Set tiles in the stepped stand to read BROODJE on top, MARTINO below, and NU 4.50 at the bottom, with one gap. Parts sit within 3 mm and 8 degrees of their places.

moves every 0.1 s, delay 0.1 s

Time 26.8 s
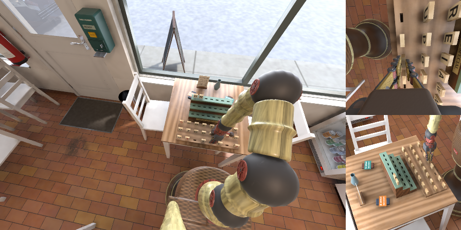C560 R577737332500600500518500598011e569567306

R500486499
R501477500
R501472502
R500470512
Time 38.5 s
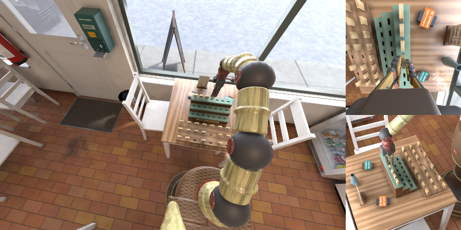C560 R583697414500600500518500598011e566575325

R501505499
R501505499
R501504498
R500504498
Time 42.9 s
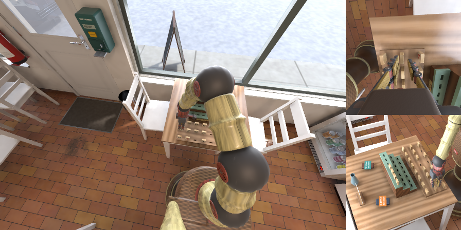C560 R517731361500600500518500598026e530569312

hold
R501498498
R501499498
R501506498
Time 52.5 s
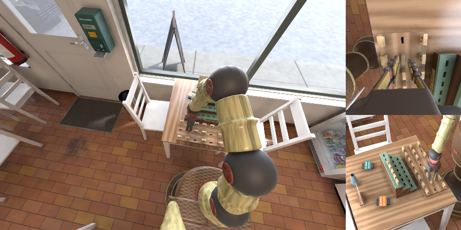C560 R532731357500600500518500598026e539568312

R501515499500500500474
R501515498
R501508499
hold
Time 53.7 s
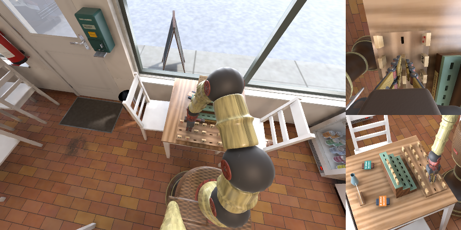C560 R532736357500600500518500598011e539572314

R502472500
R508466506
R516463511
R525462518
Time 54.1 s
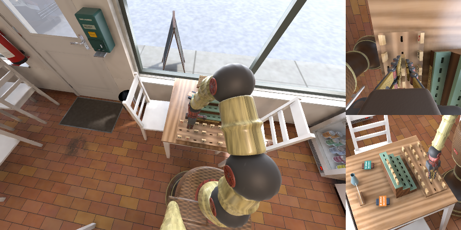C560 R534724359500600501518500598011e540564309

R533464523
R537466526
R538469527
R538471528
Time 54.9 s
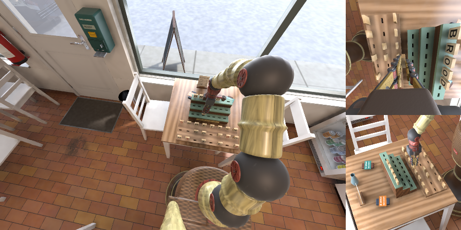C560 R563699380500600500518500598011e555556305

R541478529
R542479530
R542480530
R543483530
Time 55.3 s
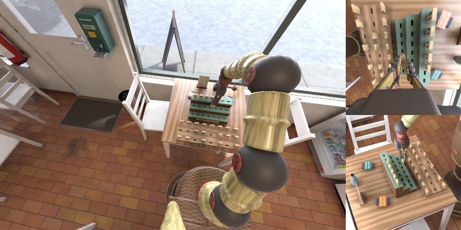C560 R580691392500600499518501598011e563558309

R544485531501500500500
R544491531
R542498530
R534510523
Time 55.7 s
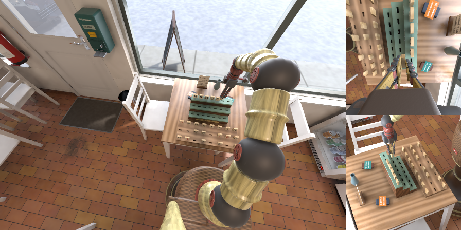C560 R597686405499600500518501598011e571565315

R523520515
R510525506
R502522501
R498513498
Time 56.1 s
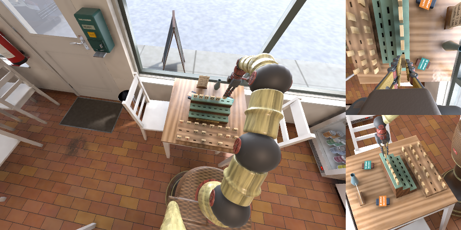C560 R605695410499600500518501598011e577575321

hold
Re502504508
hold
hold
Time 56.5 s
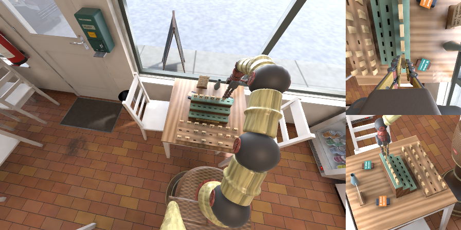C560 R605697411500600500518500598011e577576323

R500500499
R500501499
R500503498
R500504498
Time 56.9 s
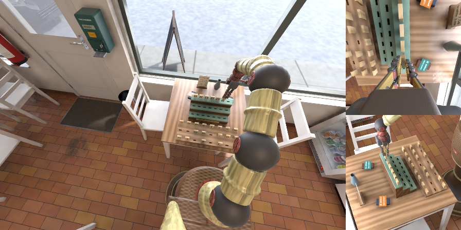C560 R605698411500600500518500598011e577576323

R500504499
R500504499
R500504499
R500504498
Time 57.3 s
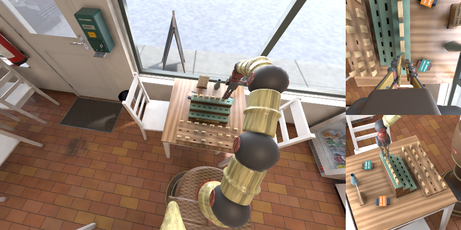C560 R605700410500600500518500598011e577578323

R500504499
R500504499
R500505499
R499504499
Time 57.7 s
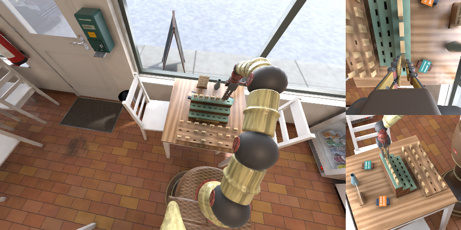C560 R605703411500600500518500598011e578579324

hold
hold
R500499498
hold
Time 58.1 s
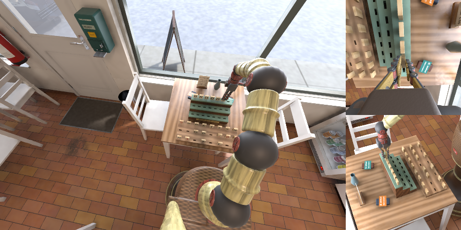C560 R605704411500600500518500598011e578579325

hold
R500499499500500500510
R500499499500500500508
hold
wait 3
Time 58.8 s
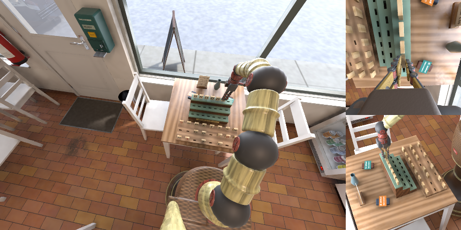C560 R605704411500600500518500598012e578579325

hold
R500493498
R500489498
R500482499
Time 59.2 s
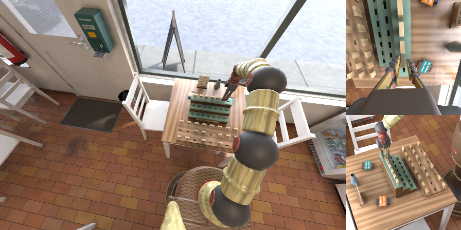C560 R605704410500600500518500598019e578579324

R499477499
R495473494
R488474486499500500507
R479487475
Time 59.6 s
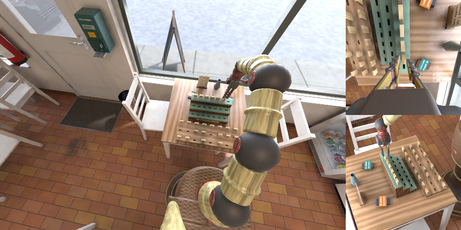C560 R605696410500600501518499598019e576574321

R470502467500500500500
R466516462
R467522463
R469526465
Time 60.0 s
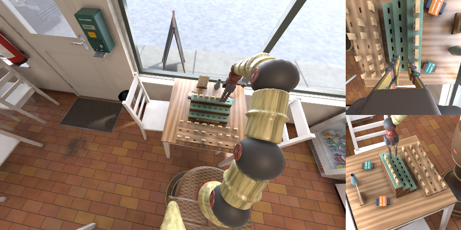C560 R594695398500600501518499598022e571565315

R470529466
R471530467
R472531467
R473532468
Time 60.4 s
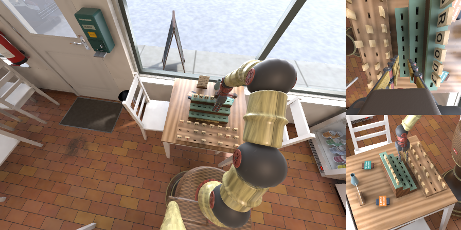C560 R582707385500600500518500598026e566564312

R474534469
R477534472
R480533476
R486526483
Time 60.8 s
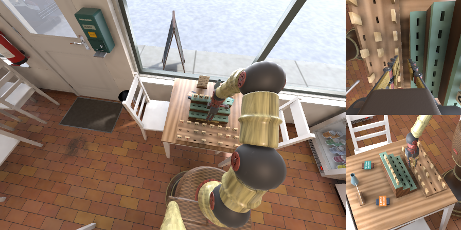C560 R571722373500600500518500598026e561567314

R492520489
R498510496
hold
R501498499
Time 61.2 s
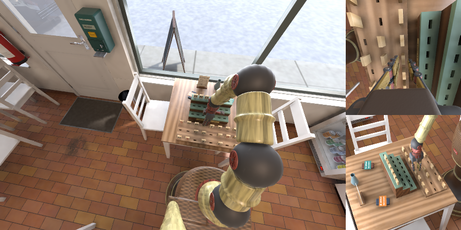C560 R567731369500600500518500598026e560571317

hold
hold
R501506499
R501514499500500500474
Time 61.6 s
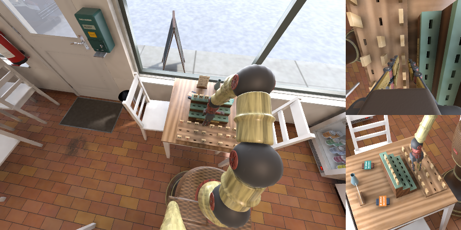C560 R567731369500600500518500598026e560571317

R500516499
R500509500
hold
R501499498
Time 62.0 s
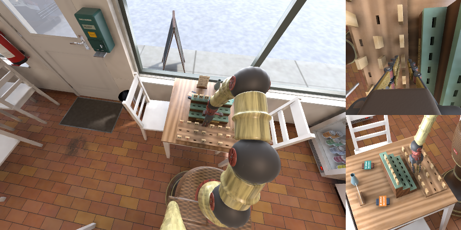C560 R566737369500600500518500598021e560575319

hold
hold
hold
hold
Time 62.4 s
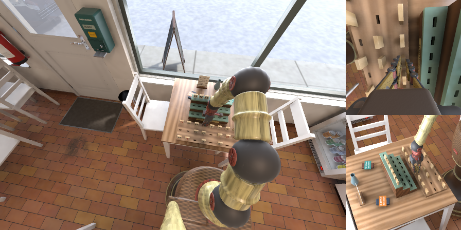C560 R567737369500600500518500598011e560576319

R501493499
R501486499
R501477499
R502472500
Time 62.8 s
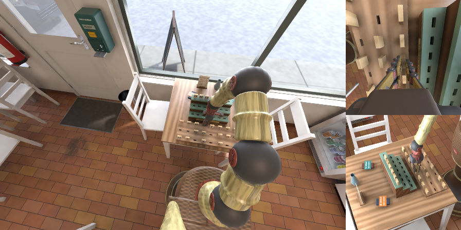C560 R567735368500600500518500598011e560574318

R508466506
R516464512
R524463519
R529463523
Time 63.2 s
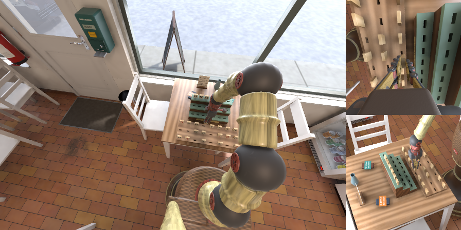C560 R570722371500600501518499598011e561566313

R532464525
R533464526
R534466526
R534467526
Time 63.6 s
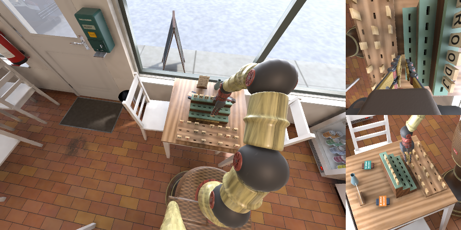C560 R582708381500600500518500598011e566563311

R535469526
R536469528
R536472529
R537474529
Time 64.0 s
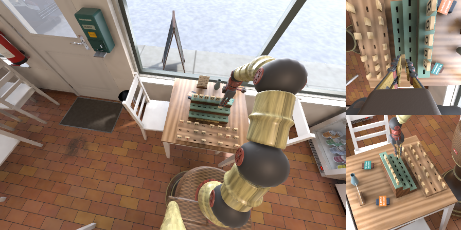C560 R596696392500600500518500598011e572563312

R538480530
R538487530
R530503523
R520517515
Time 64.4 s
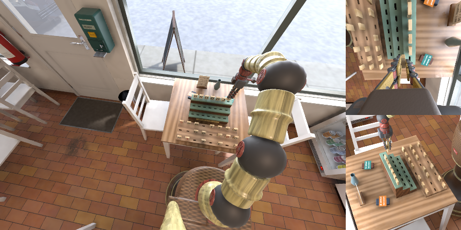C560 R611687404500600499518501598011e579569317

R509525506
R502522501
R498513498
hold
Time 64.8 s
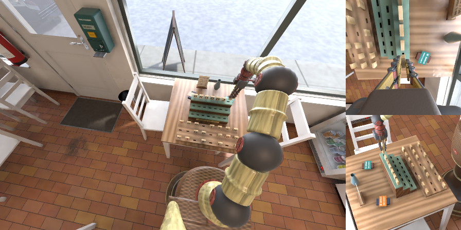C560 R617696408500600500518500598011e582577321

hold
hold
hold
hold
hold
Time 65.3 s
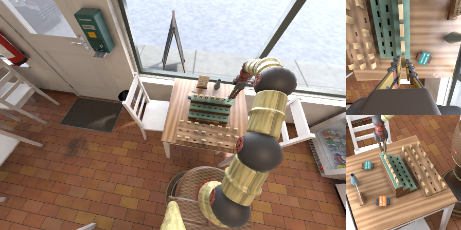C560 R616697409500600500518500598011e582578322

R498498499
hold
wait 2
R500500499
R500502499
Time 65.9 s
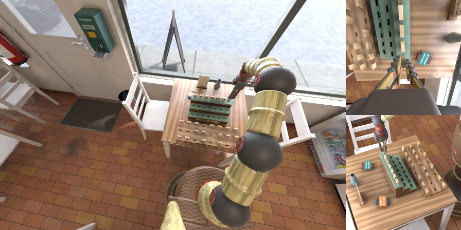C560 R616697409500600500518500598011e582578322

R500504498
R499504498
R499504498
R499504499
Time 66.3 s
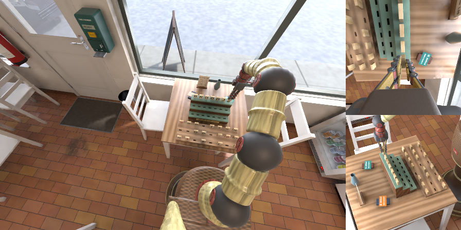C560 R616699408500600500518500598011e582579322

R500505499
R500505499
R500504499
R499504499
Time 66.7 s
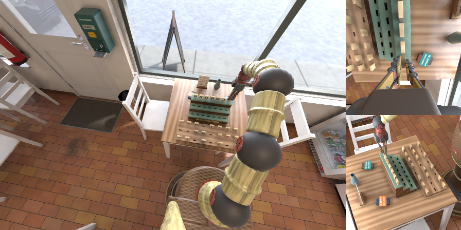C560 R616702409500600500518500598011e583580323

R499503499
R499502499
hold
hold
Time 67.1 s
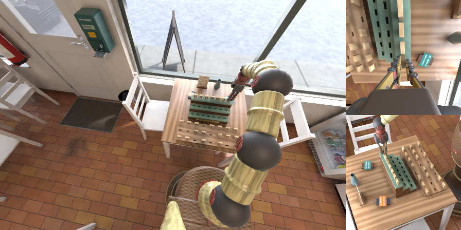C560 R616704409500600500518500598011e583581324

R499499498500500500510
R499499498500500500508
hold
hold
R500498499
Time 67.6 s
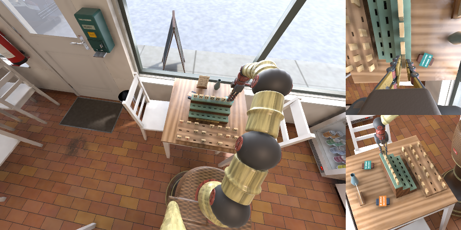C560 R616704408500600500518500598018e583581324

hold
R500497499
R500493499
R500487499
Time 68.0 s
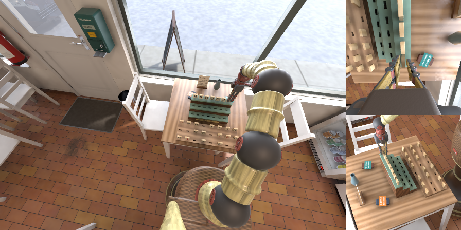C560 R616704408500600500518500598019e583581324

R500480499
R498476498
R489474495
R478476491500500500507
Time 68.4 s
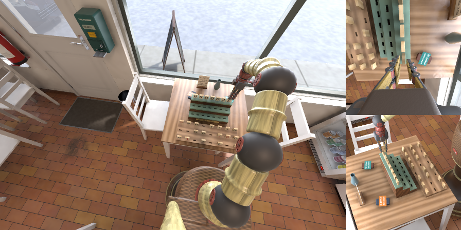C560 R616697408500600500518500598019e582578322

R464486484
R454498479
R449508477
R449512478
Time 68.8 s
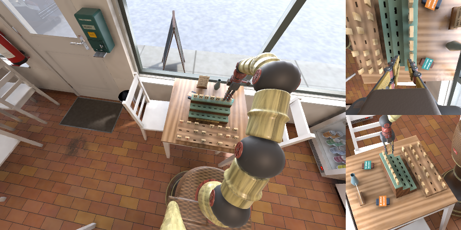C560 R601693402500600500518499598026e575569317

R451516478
R452518478
R453520478
R453521478
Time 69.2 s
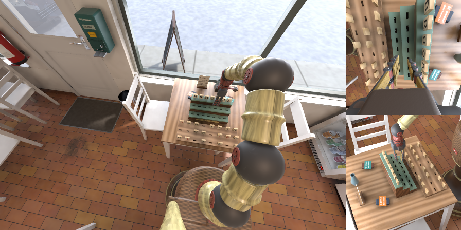C560 R581700394501600500518500598026e566564314

R454522478
R454522479
R455524479
R456525480
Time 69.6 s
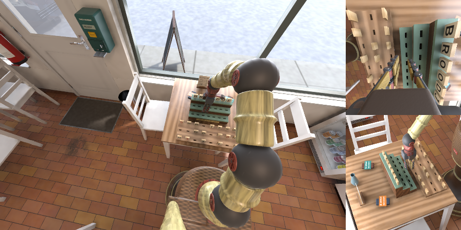C560 R561710386501600500518500598026e557564314

R457527479
R458527480
R462528481
R467526485
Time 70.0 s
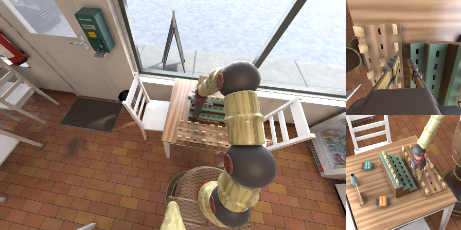C560 R544722378501600500518500598026e547568315

R478523488
R487517493
R496508496
R499501498
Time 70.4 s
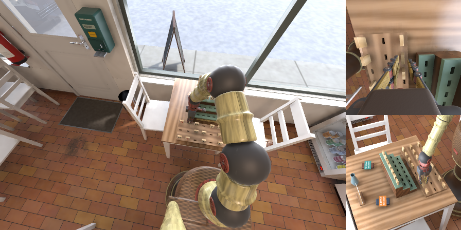C560 R535731374500600500518500598026e542573318

hold
hold
hold
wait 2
R502498499
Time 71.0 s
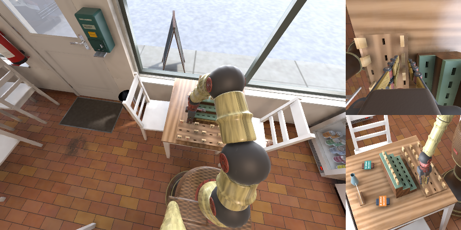C560 R535731374500600500518500598026e541573318

hold
hold
hold
R501508499
R501516499500500500474
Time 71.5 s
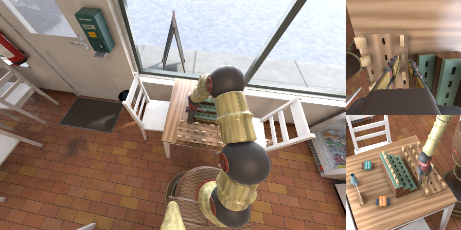C560 R535731374500600500518500598026e541573318

R501516498
R500508500
hold
R501499498
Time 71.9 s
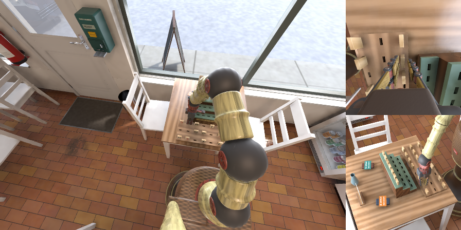C560 R535737374500600500518500598026e541577321

hold
hold
hold
hold
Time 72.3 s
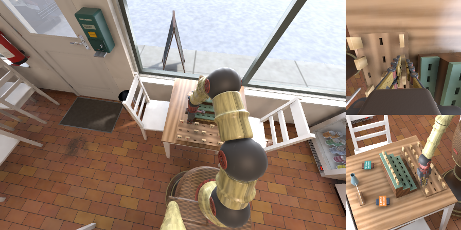C560 R535737374500600500518500598012e541578321

R500493499
R500486499
R501477499
R502472500
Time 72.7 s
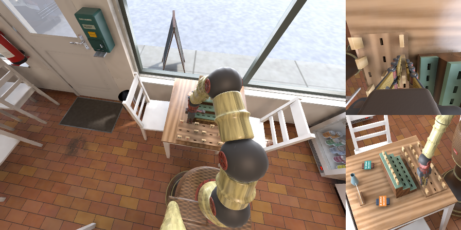C560 R535735374500600500518500598011e541576320

R504470510
R507471520
R511473530
R513473536
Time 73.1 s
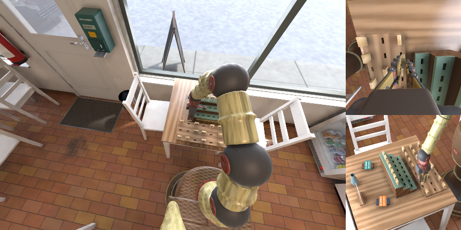C560 R537724378500600500518500598011e543570317

R514473538
R514473538
R514475537
R514477535
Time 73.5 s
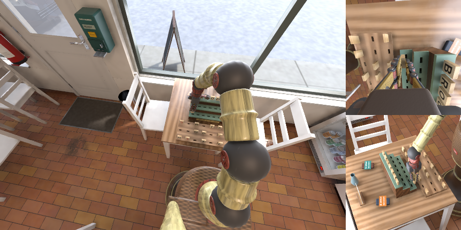C560 R542714393500600499518501598011e546570319

R511483530
R509490523
R505501512
R503507503
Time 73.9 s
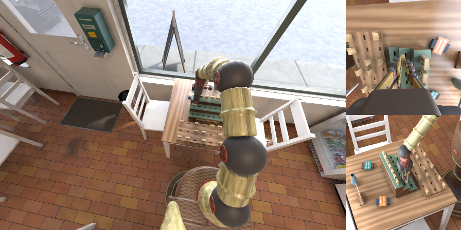C560 R546707406500600499518501598011e548573323

R501508498
hold
hold
hold
